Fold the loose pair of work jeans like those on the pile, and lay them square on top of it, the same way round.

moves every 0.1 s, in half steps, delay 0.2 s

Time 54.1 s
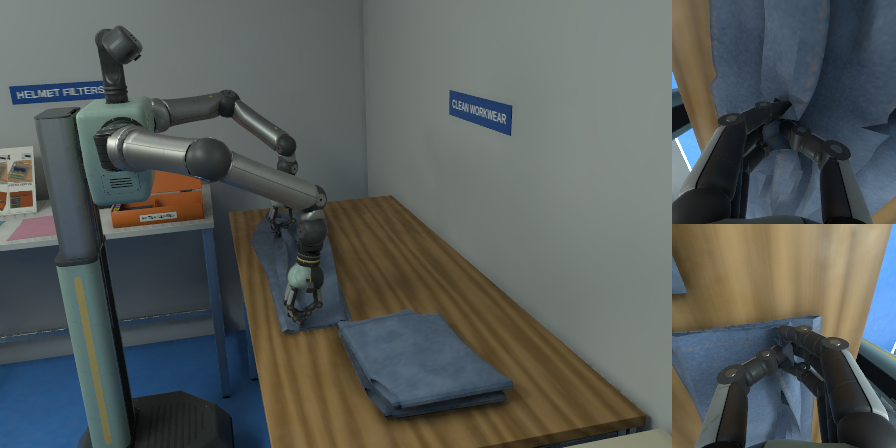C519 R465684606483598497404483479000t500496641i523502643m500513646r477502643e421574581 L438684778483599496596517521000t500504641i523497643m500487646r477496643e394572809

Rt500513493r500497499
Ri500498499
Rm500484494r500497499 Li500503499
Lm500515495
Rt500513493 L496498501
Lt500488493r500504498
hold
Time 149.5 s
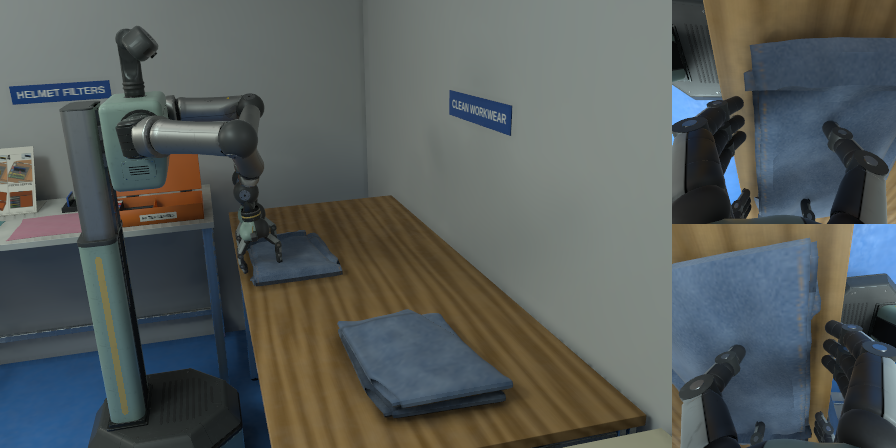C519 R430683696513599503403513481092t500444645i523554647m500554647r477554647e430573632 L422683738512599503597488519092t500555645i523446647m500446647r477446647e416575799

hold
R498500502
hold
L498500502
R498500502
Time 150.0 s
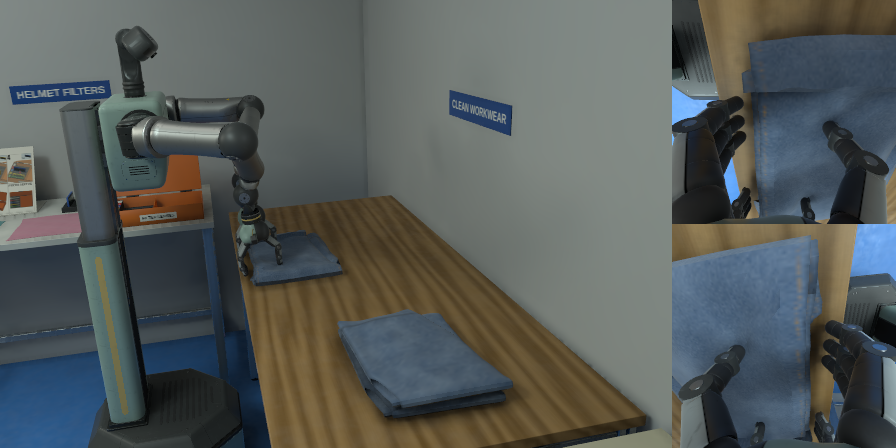C519 R430684696513599503403513481092t500444645i523554647m500554647r477554647e430574632 L422684737513599502597487519092t500555645i523446647m500446647r477446647e416576799

L498502502
R498502502 L498502502
L498504502
hold
L500502502
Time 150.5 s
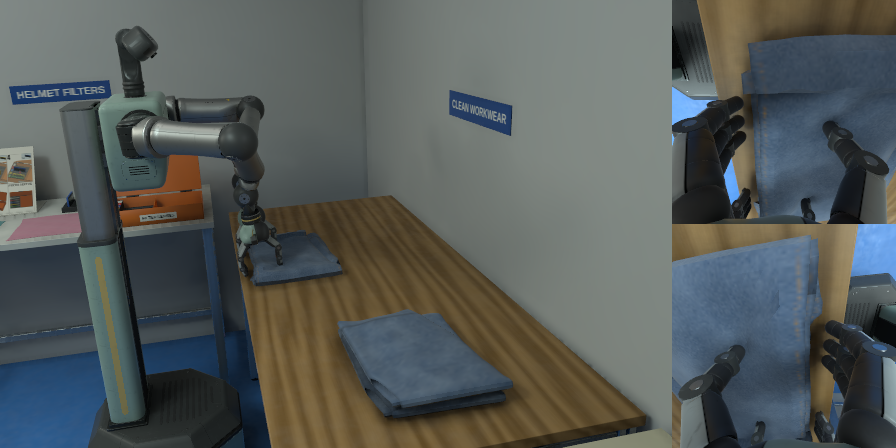C519 R430684696513599503403513481092t500444645i523554647m500554647r477554647e430574632 L422685737513599502597487519092t500556645i523446647m500446647r477446647e416577799

R498502502t500500501
L498502502
hold
R500500502
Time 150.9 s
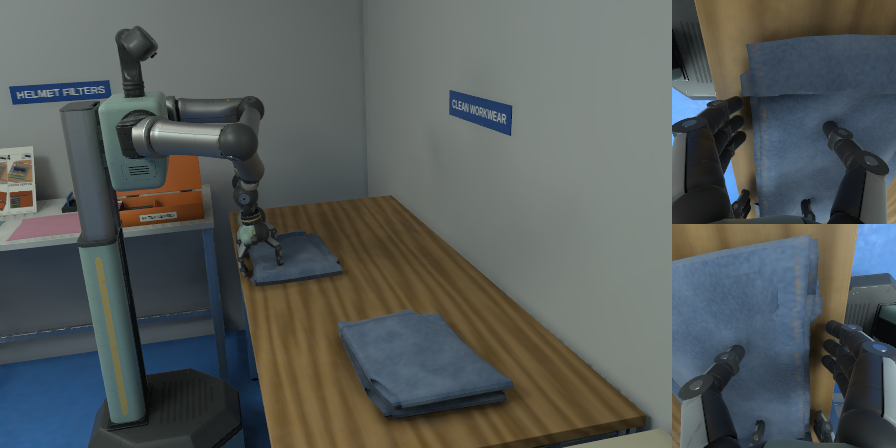C519 R430685696513599503403513481093t500444645i523554647m500554647r477554647e430574632 L422685738513599502597487519092t500556645i523446647m500446647r477446647e416577799

R500502502 L500500502
L500502502t500501500
hold
Rt500501500
hold
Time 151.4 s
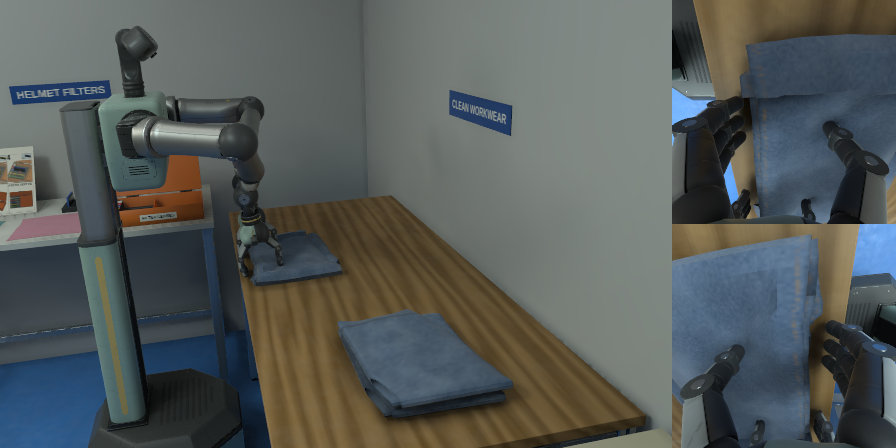C519 R430685696513599503403514481093t500444645i523554647m500554647r477554647e430575632 L422686738513599502597487519092t500556645i523446647m500446647r477446647e416577799

hold
hold
L498500502
Rt500501499
hold
hold
Rt500501500
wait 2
R498502502500500500500 L498502502
Rt500501501
R498502502498500498500 L500502502500498498500t500500501
hold
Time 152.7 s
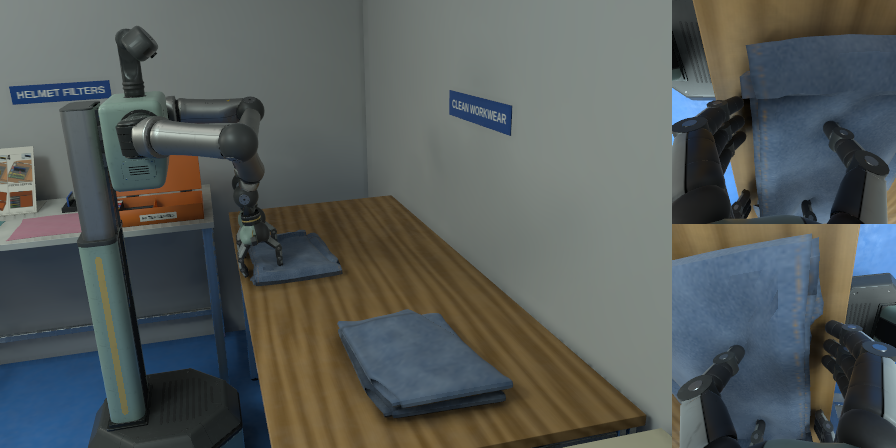C519 R430685696514599503403514481092t500444644i523554647m500554647r477554647e430575632 L422686738513599502597487519093t500556645i523446647m500446647r477446647e416578799

hold
R500502500500498500500 L498502502500500500500
R500502500500498498500
R498502502500500498500t500503500i500498500m500498500r500499500 L498502502500500498500t500498500i500501500m500502500r500502500
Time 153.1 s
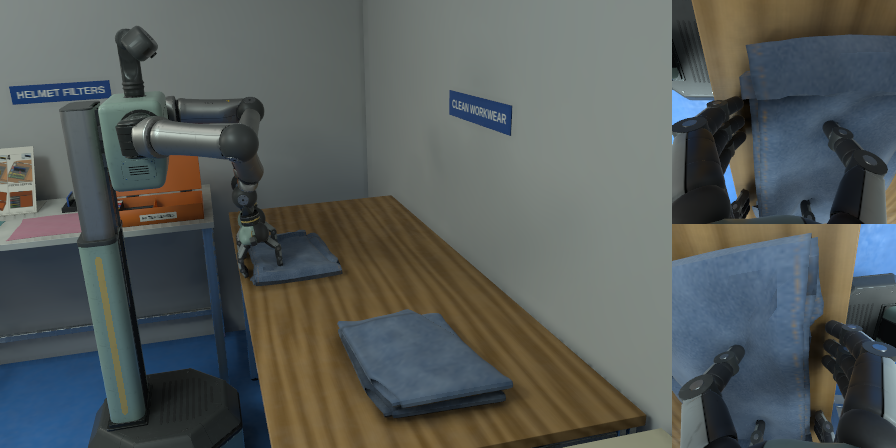C519 R430685696515599503403515481092t500444645i523554647m500554647r477554647e430575633 L422686738514599503597486520092t500556645i523446647m500446647r477446647e416578799

R500502502m500499500 L502502502m500501500r500501500
R504500503500500500500t500508500i500496500m500496500r500497500 L504504503500500498500t500493500i500503500m500504500r500503500
R504500503500500498500t500503500m500497500 L504502503501500496500t500485500i500508501m500508501r500508501
R504502501t500504500i500495500m500495500r500495500 L505502503i500508501
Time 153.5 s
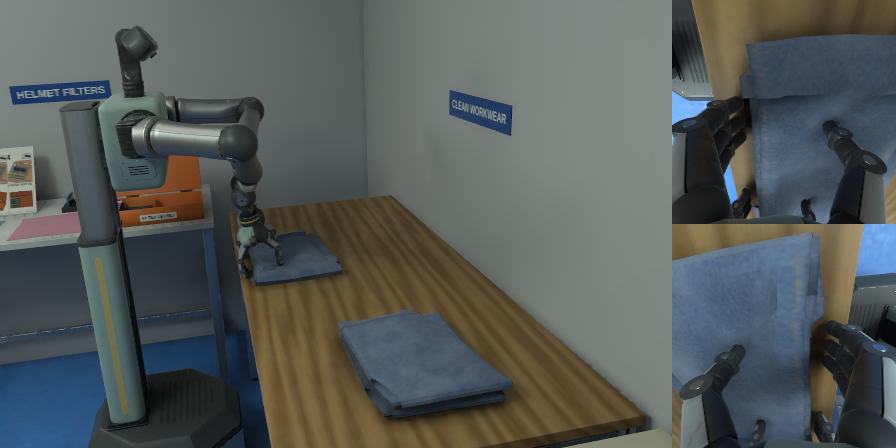C519 R430685696517599503403517481090t500445645i523553646m500553647r477553647e430575632 L422686737515599503597485520091t500555646i523446647m500447647r477447647e416578798

R504502501498498498500i500496500m500496500 L504502503501500496500t500479498i500512500m500510500r500512500
R504500503t500503500i500495500m500495500r500495500 L504502503t500484499m500508500
R502500502500500498500i500496500m500496500r500495500 L504502503501500496500t500484497i500510499m500508499r500510499
R504500503t500503500i500495500m500495500r500495500 L502502502t500483497i500510499m500510499r500510499
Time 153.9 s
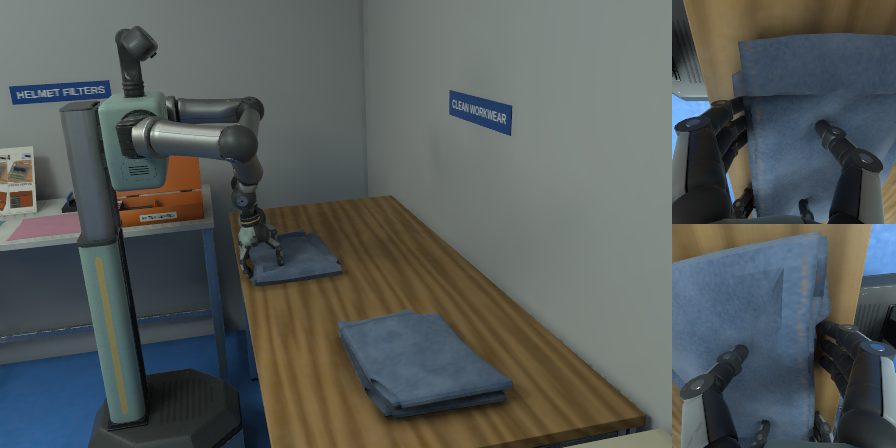C519 R432685696519598503404519480081t500449645i523548646m500548647r477549647e430576632 L424686738517598503597483519068t500542645i523455647m500456647r477455647e416577798

R504500503500500498500t500503500i500496500m500496500r500495500 L501502504500500498500t500483496i500513498m500513498r500513498
R504500503t500503500i500495500m500495500r500495500 L501500504500500498500t500488498i500510499m500510499r500510499
R504500503500500498500t500503500i500496500m500496500 L501500504500500498500t500497500i500504500m500503500r500503500
R506500501500500498500t500503501i500495500m500495500r500495500 L502502502500500498500t500504502i500499501m500499501r500499501
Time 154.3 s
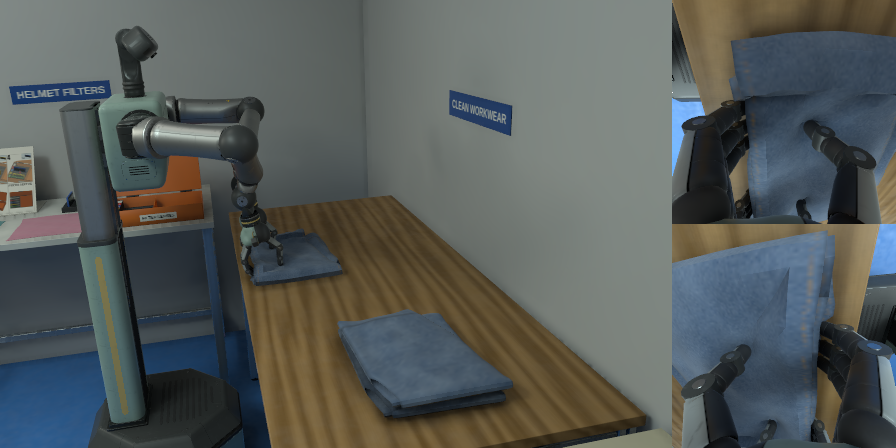C519 R433685697521598504404521481073t500453644i523544646m500543647r477543647e430576632 L425686738519598504596480520044t500529643i523467646m500467646r477467645e416577798

R506502501501500496500t500505501i500496500m500496500r500496500 L502502502501500496500t500512502i500494501m500493501r500493501
R505502503501500496500t500505500i500495500m500495500r500495500 L503500505501500496500t500508502i500499501m500498501r500499501
R504500503501500496500t500505500i500495500m500495500r500496500 L505500505501500496500t500509501i500497500m500497500r500498500
R505500503499500494500t500505500i500495500m500495500r500495500 L507502504501500494500t500504501i500501501m500502500r500502500
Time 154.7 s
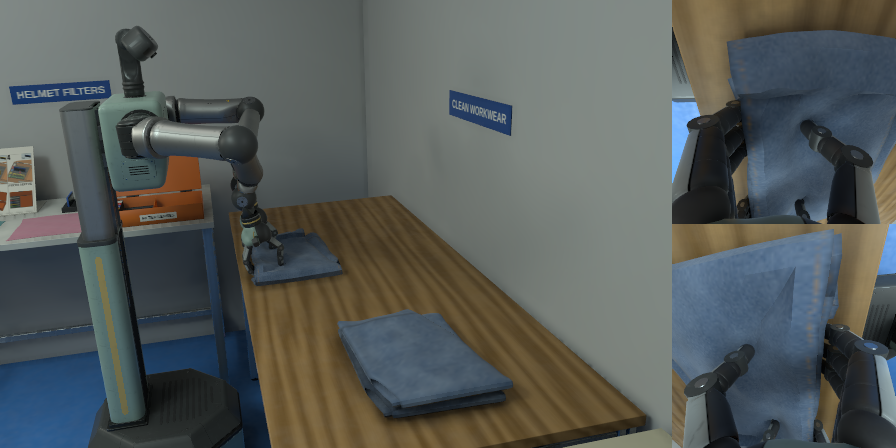C519 R434685697523597505405523481065t500457645i523540646m500539647r477539647e430576632 L426686738521598504596478519044t500529644i523468646m500468646r477467646e416577797

R505502503499500494500t500505500i500495500m500495500r500495500 L507502504501500494500t500497500i500501500r500501500
R505502503501500496500t500505500i500495500m500495500r500495500 L505502505501500494500t500492499i500504500m500504500r500503500
R506502501501500496500t500505500i500495500m500495500r500495500 L505502505501500494500t500485497i500507499m500506499r500506499
R506500501501500494500t500505500i500495500m500495500r500495500 L505500503501500494500t500479494i500511499m500510498r500511498
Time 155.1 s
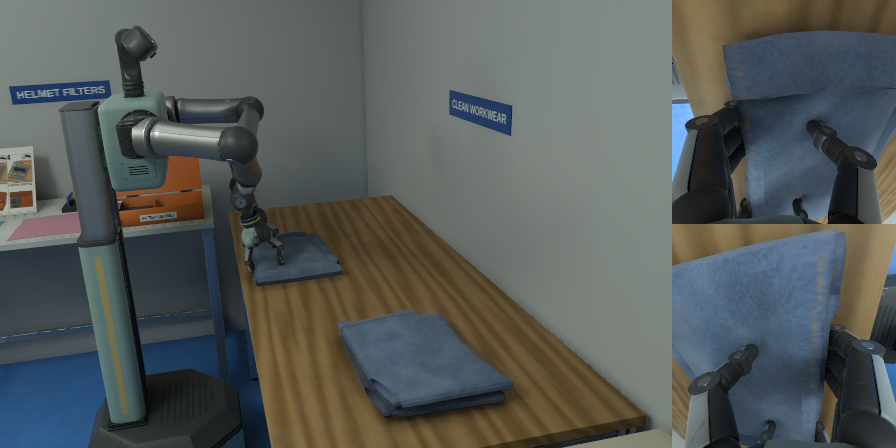C519 R435685697527596505406527481056t500461645i523536647m500534647r477535647e430577632 L427686738524597505595475519051t500535645i523466646m500466647r477466646e416577796

R506500501502500492500t500505500i500495500r500495500 L505500503502500492500t500480494i500511499m500511498r500511498
R505502503502500492500t500505500i500495500m500495500r500494500 L504500503502500492500i500510499m500510499r500510499
R504500503502500492500t500505500i500495500 L502500502502500492500t500491498r500507499
R504500503501500494500t500505500i500495500m500495500r500494500 L502502502501500494500t500495500r500505500
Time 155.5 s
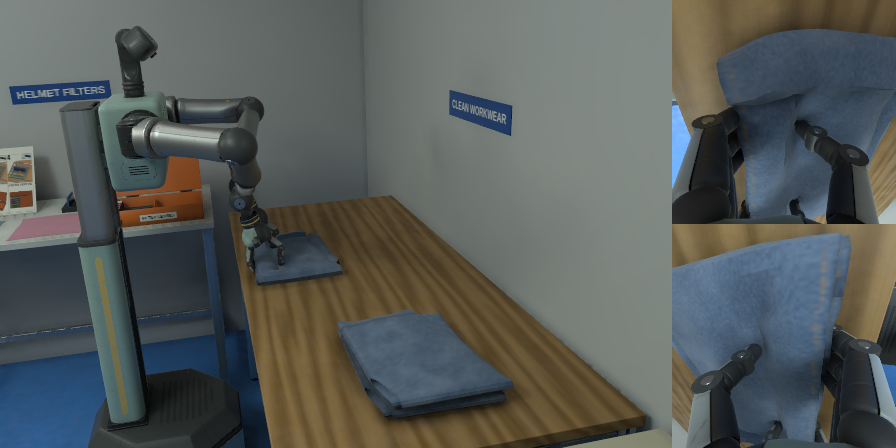C519 R436685697530595506407531482047t500465645i523533647m500530647r477531647e429577631 L429686739529596506594471519028t500520642i523475645m500474645r477474645e416577795

R504502501501500494500i500495500 L502502502499500494500t500497501i500503500
R504502501500498492500t500505500i500495500m500494500r500495500 L504500503500500492500t500498501m500502500
R504500503500498492500i500495500 L503500505502500492500r500503500
R505500503502500492500t500505500i500495500m500494499r500494499 L505502503501500494500t500496500i500504500m500503500r500504500
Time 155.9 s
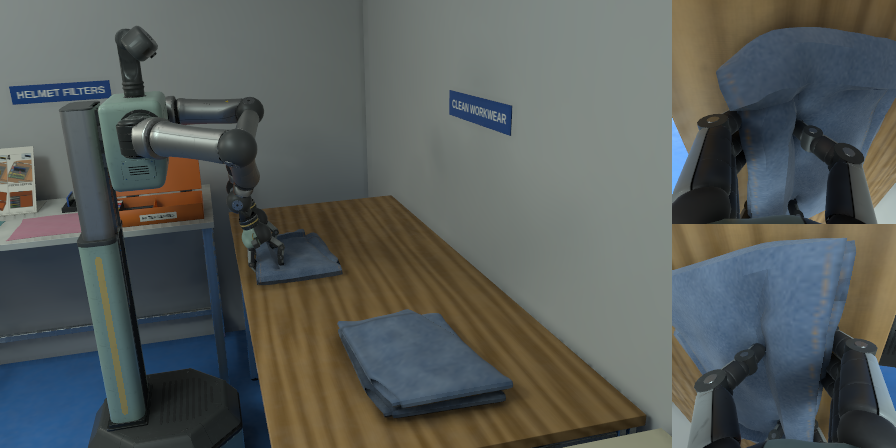C519 R437685698535594507408535482040t500469645i523529647m500527647r477526647e429578631 L429686739533594507592466519020t500517642i523479645m500479645r477477645e416577793

Rt500505500i500494500 L504502503501500496500t500493498i500505499m500505499r500506499
Rt500501500m500493499r500493499 L504500503t500490497i500507499m500507499r500508499
R502502502500500498500i500494500 L503500505500500498500t500486495i500509498m500509498r500509498
R504502503i500494500r500494500 L503502505500500498500t500485494i500509498m500509498r500510498
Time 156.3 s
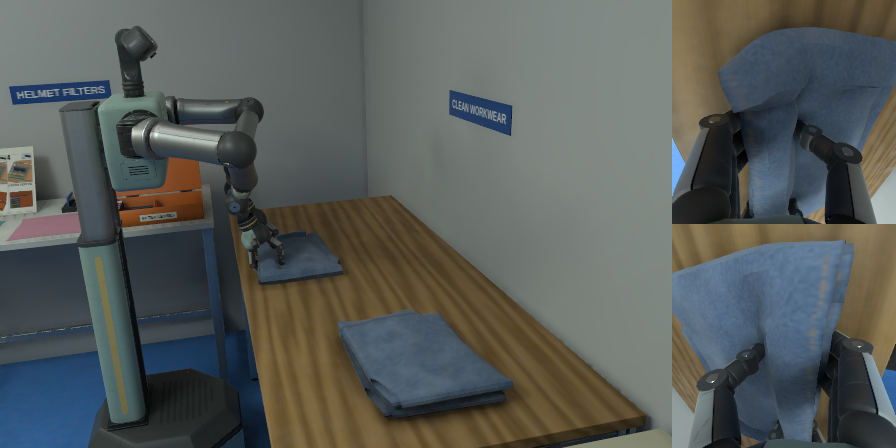C519 R438685698539592508410540482035t500470645i523526647m500523647r477523647e429579631 L430686739538592508590462518019t500517643i523480645m500480646r477478646e416577792

R504500501500500498500i500494500m500494500r500494500 L502502502500500498500t500484493i500510498m500510497r500511497
Rt500501500i500493500m500494500r500494500 Lt500483493
R502500500500500498500i500493499m500494499r500493499 L502502502500500498500m500510497
R504500503501500496500i500492499m500492499r500492499 Li500509497r500510497
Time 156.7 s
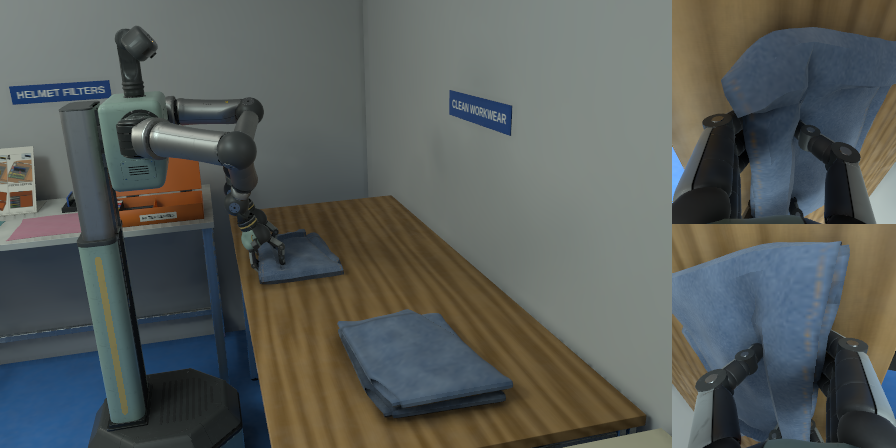C519 R438686698540591508410541482035t500468645i523523648m500521647r477519647e429579630 L430686739539592508590460518016t500515643i523483645m500482646r477481646e416577792

Rt500502499i500492499 L501502504500500498500
R502502500t500502499i500492499m500493499r500493499 Lt500483492
R504502501t500502499i500492499m500493499r500493499 L501502504500500498500m500510497r500510497
R504500501498500498500t500501500i500492499m500493499r500493499
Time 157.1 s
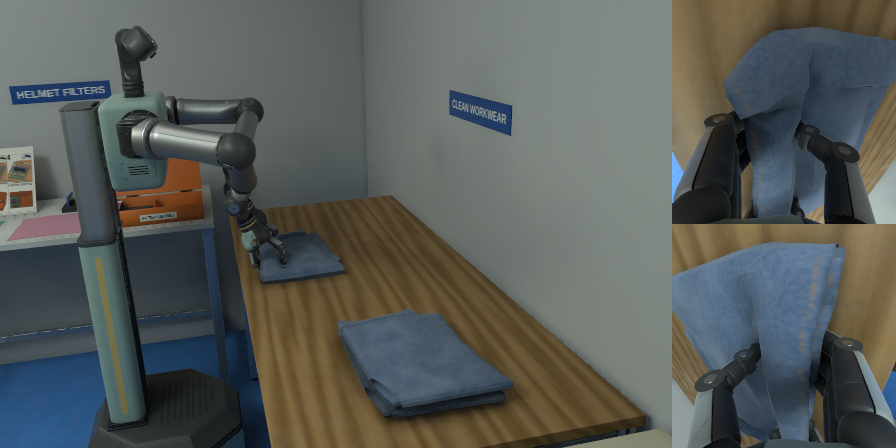C519 R439686698541591508411542482033t500466646i523518648m500516648r477515648e428580630 L431686739540591508590459518015t500515643i523484645m500482646r477482646e416578791

Rt500501500i500492499m500493499r500493499
Rt500501500i500492499m500492499r500492499
R502502502t500501500i500491499m500492499r500492499
Rt500501500i500491499m500492499r500492499
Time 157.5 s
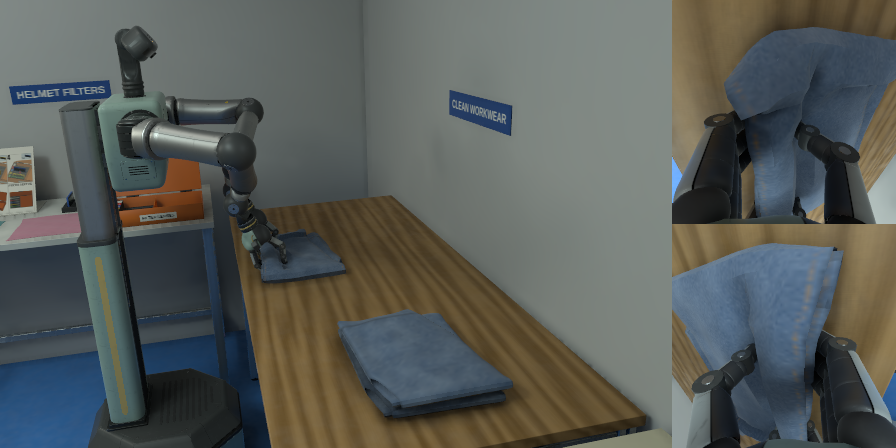C519 R439686698542590508412543482032t500464645i523514648m500513648r477511648e429580630 L431686739541591508589458518015t500515643i523484645m500482646r477482646e416578791

Rt500501499i500491498m500492498r500491498
Rt500501499i500490498m500491498
Rt500501499i500493498m500494498r500496498
Rt500511499i500492496m500493497r500493497
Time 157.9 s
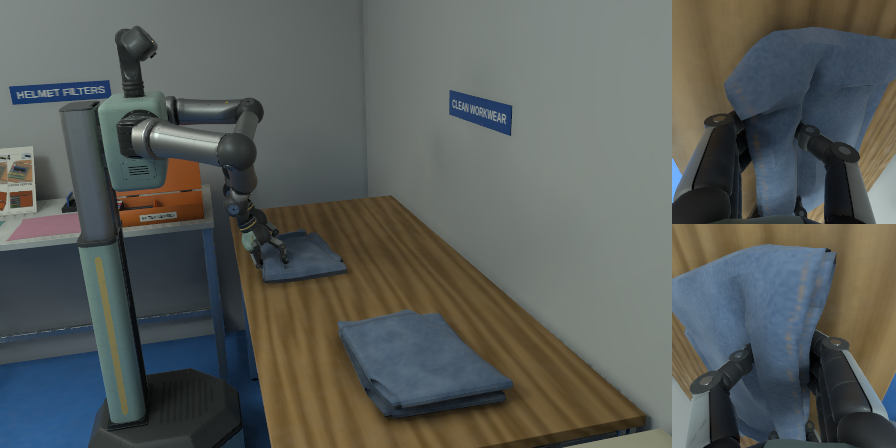C519 R439686698542590508412543482031t500460645i523508649m500508648r477506648e429580631 L431686739541591508589458518015t500515643i523484645m500482646r477482646e416578791

Rt500521497i500489494m500490495r500489495
Rt500527494i500486492m500487493r500487493
Ri500488494m500488494r500488494
R500500500t500523494i500489495m500489495r500489495
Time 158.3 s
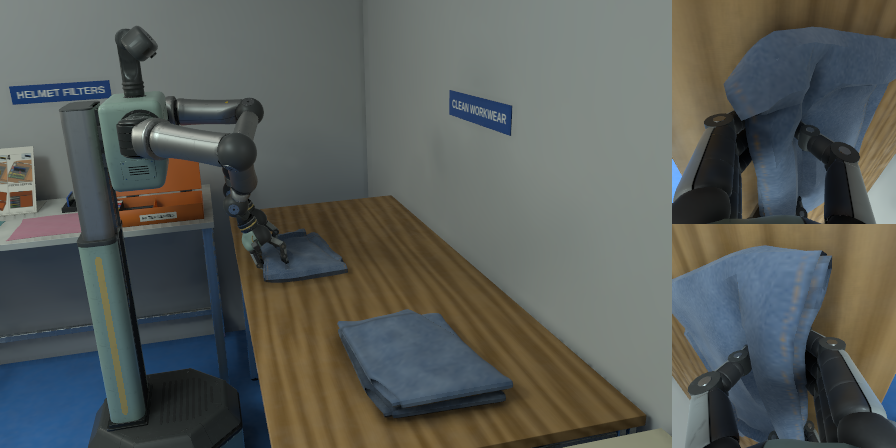C519 R439686698542590508412543482024t500462645i523503646m500504646r477502646e429580631 L431686739541591508589458518015t500515643i523484645m500482646r477482646e416578791

hold
hold
Rr500489495
Ri500491496
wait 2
R500494500500502502500i500490496 L501496504
R504486501m500490496e496502491 L505486505500500502500
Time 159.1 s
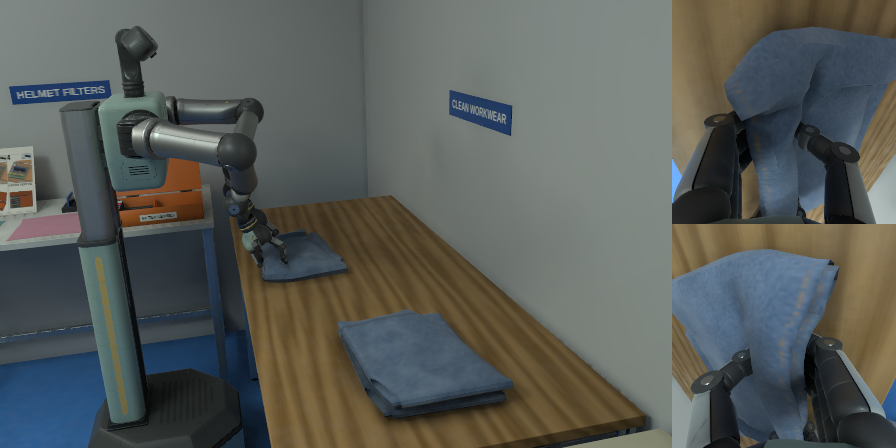C519 R439686698542590508412543481018t500466644i523499645m500501645r477499646e429580630 L431686739541591508589458518015t500515643i523484645m500482646r477482646e416578791

R510474502499502504500t500522494e493502486 L509476506499500504500
R514464503499502506500t500522494m500489495 L511466504499500506500m500510497
R518456504499502506500t500522494i500490495m500489495 L515458505499500506500t500483492r500509497
R520454504499502506500 L517456508499500506500
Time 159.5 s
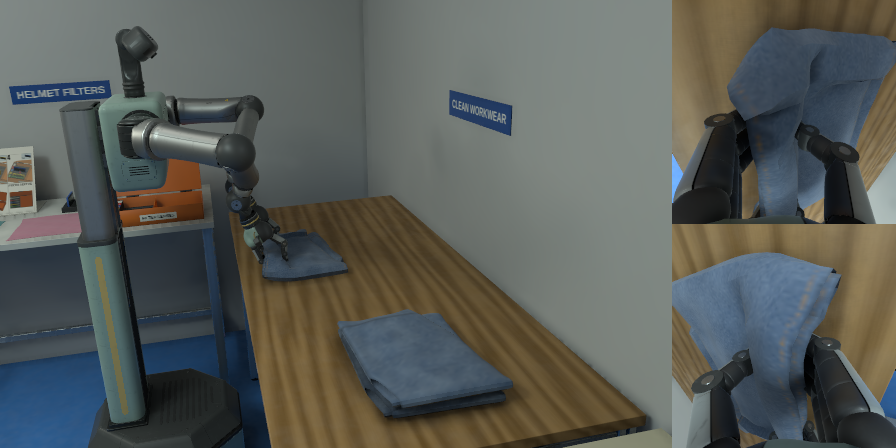C519 R441682698540591508410541482017t500466644i523499646m500501646r477499646e428580629 L433683739539592508590460518014t500514643i523484645m500483646r477483646e416576792

R522452504499502506500 L517454506499500506500
R524452505499502506500t500522494 L519452506499500506500
R526450503498500508500m500488495 L523452507500500508500
R528446504498500510500 L525450507498500510500
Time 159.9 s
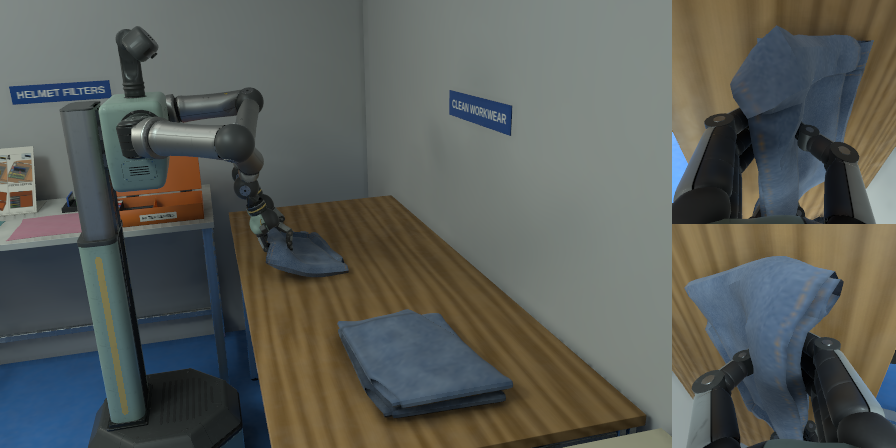C519 R445673699535593507408536482017t500467644i523499646m500501646r477499646e428574629 L437673740535594507592465519014t500514643i523484645m500483646r477483646e416569797

R531442506498502512500e500450508 L531446508498500512500
R537440508497502514500e502444513 L535444509498500512500
R541438508497502514500t500522494 L537440510498500512500e490452508
R541436508498502512500 L539440510497500514500e488442500
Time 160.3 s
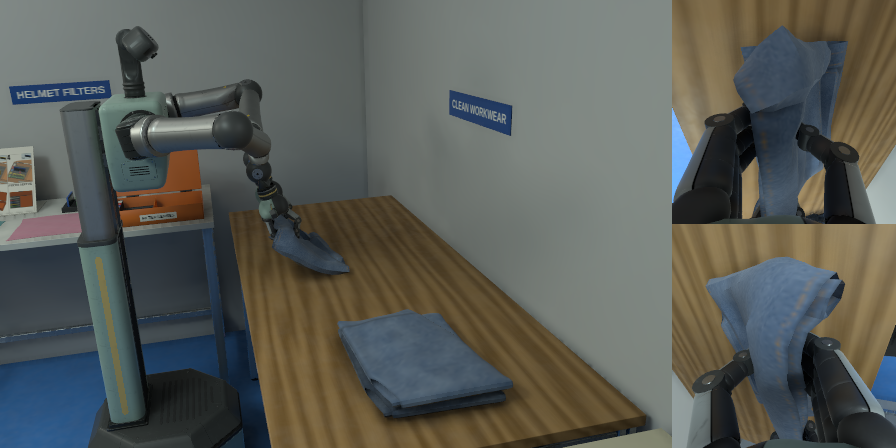C519 R452661701526596505405526481016t500467644i523499646m500501647r477498646e427563630 L444661742526596505594473519014t500514643i523484645m500483646r477483646e414561803

R540436506498500512500 L539438510497500514500i500509498e489452496
R537436508497500514500e503460525 L535438509497500514500e491462496
R531440506497502514500e504452531 L529442508497500514500t500483492e488458487
R525442505498502512500e501448533 L525446509498500512500e489460483
